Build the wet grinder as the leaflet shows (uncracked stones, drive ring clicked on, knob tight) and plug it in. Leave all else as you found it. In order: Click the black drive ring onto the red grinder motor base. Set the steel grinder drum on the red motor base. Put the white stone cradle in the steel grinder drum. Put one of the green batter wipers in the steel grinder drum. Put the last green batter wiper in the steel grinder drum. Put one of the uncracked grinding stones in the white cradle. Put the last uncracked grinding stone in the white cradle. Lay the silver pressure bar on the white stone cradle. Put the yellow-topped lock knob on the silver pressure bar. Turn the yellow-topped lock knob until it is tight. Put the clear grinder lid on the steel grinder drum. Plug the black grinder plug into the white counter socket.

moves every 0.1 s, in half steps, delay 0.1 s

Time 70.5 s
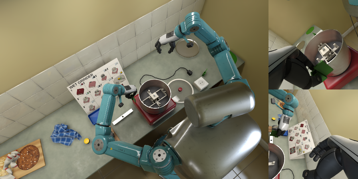C563 R533688405500600501401500515036t515522624i521573626m504572626e607691410 L484748364501600499420501440003t515467624i516441625m507456563e453717285

R500468500e499468494 L500468500e512472502
R500478500e501476496 L500478500e510480500
R499490502 L500490500e507494504
Le505504504
hold
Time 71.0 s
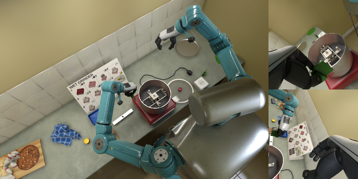C563 R533682405500600500401500515036t515522624i521573626m504572626e607684409 L484741364501600499420501440003t515467624i516441625m507456563e455712285

hold
hold
L533498498
L568500499
L592502498
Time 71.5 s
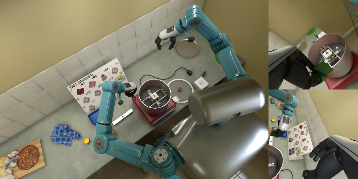C563 R533682405500600500401500515036t515522624i521573626m504572626e607684409 L486741364501600499420501440003t515467624i516441625m507456563e456713285

L603504497498500499500t503484495i502514495m500499499
L606512496
L603522497
L601530497
L596536496
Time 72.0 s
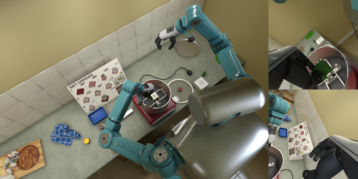C563 R533682406500600500401500515036t515522624i521573626m504572626e607684409 L513744363501600499420500440004t516467624i516441625m507455562e461718292

L575542497
L548548498
L524552499
L508556499
L501554498
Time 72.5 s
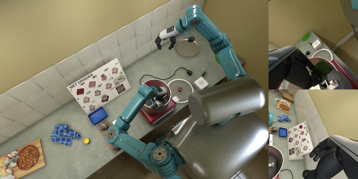C563 R533681406500600500401500515036t515522624i521573626m504572626e607684409 L530756363502600499420500440004t516467624i516441625m507455562e468726295

L498548499
L500528500
L500510500
hold
hold
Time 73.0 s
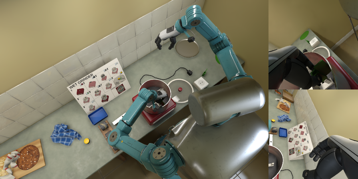C563 R533681406500600500401500515036t515522624i521573626m504572626e607684409 L530766362502600499420501440004t516467624i516441625m507455562e469730293

L497506503503504500500
L496514507504506501500
hold
hold
L500500500
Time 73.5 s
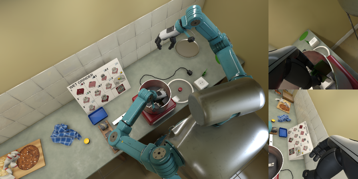C563 R533682406500600500401500515036t515522624i521573626m504572626e607684409 L530768363501600501418501442004t516467624i516441625m507455562e470730292

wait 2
L500500500500502500500
L500502500
L500506500
L500512500499500502500
L500514500
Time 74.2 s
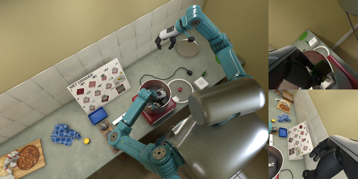C563 R533681406500600500401500515036t515522624i521573626m504572626e607684409 L530768363501600501418501443004t516467624i516441625m507455562e470731292

L500514500
Lt501484495
hold
hold
L500510500
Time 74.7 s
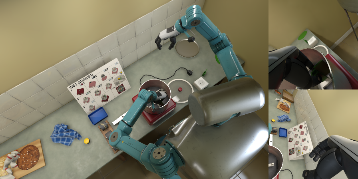C563 R533681406500600500401500515036t515522624i521573626m504572626e607684409 L530771363501600500418501443004t516467624i516440625m507455562e470731292

L500518500
L500520500
L500518500
L500518500
L500518500t501488496i502511496
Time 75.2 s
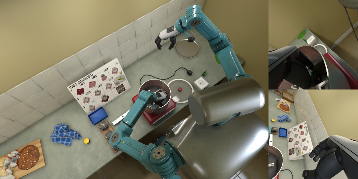C563 R533681406500600500401500515036t515522624i521573626m504572626e607684409 L530775363501600500418501443004t516467624i516440625m507455562e471733291

L500512500t500496499i501504499
Lt500501500i500499500
Lt500501500i500499500
Lt500502500i499498500
Lt500502500i499498500
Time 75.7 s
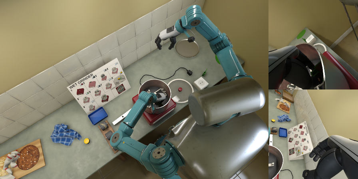C563 R533681406500600500401500515036t515522624i521573626m504572626e607684409 L530777363501600500418501443007t516469625i516438626m507455562e472734291

Lt500506500i500494500m500500502
Lt500508500i500491500m500503504
Lm500502507
Lm500502508
Lt499502500m500500506
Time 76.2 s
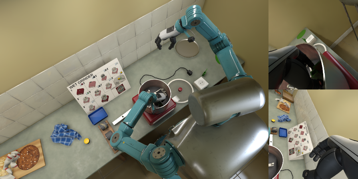C563 R533681406500600500401500515036t515522624i521573626m504572626e607684409 L530777363501600500418501443018t516477625i515429626m507457568e472734291

Lm500499505
Lm500500502
Lm500499502
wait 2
Rt500499500i500501500m500499499
Rt500492502i499509502m500491495
Rt500480502i497521501m501476477
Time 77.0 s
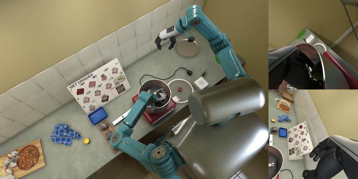C563 R533681406500600500401500515036t515522624i521573626m504572625e607684409 L530777363501600500418501443020t515478625i515428626m507456574e472734291

Rt500472500i495528499m501475462
Rt500474497i495523496m500484461
Rt501484497i498513497
Ri498505498m501498490
Rm501499493
